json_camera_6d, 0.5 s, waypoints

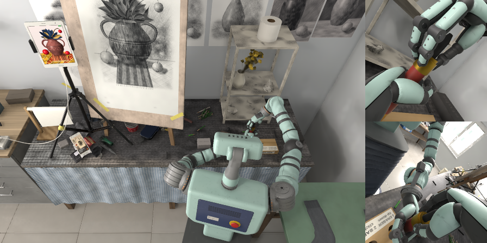R 431 37 1550, -5 67 74, -97 16 -21, 19, tips 13 23 104, 20 54 105, 5 55 105. L 480 79 1589, 100 7 7, 0 72 -69, 0, tips 29 -55 86, 17 -33 55, 5 -33 54. Base. Camera 1382, 0 -66 -75
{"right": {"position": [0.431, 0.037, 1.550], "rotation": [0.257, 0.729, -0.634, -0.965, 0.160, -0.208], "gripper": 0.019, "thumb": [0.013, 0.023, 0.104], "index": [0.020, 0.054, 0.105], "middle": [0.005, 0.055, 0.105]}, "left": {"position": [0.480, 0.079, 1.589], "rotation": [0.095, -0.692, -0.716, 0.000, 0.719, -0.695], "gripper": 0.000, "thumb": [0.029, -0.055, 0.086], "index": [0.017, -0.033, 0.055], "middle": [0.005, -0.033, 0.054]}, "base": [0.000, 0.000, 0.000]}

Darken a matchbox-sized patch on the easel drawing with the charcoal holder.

{"right": {"position": [0.433, 0.039, 1.548], "rotation": [-0.524, 0.615, -0.589, -0.850, -0.422, 0.316], "gripper": 0.004, "thumb": [0.015, 0.046, 0.096], "index": [0.018, 0.043, 0.101], "middle": [0.005, 0.044, 0.101]}, "left": {"position": [0.481, 0.079, 1.588], "rotation": [0.096, -0.691, -0.716, -0.001, 0.720, -0.694], "gripper": 0.000, "thumb": [0.029, -0.055, 0.086], "index": [0.018, -0.041, 0.048], "middle": [0.005, -0.042, 0.048]}, "base": [0.000, 0.000, 0.000]}
